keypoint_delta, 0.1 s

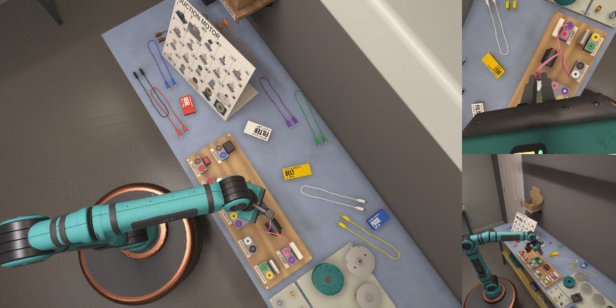R 98 1089 65, 44 88 -15, -32 0 -95, 11. Base. Camera 1268, -1 97 23, 100 1 0

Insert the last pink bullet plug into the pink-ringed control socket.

R440548474528481509543481528 B500500500
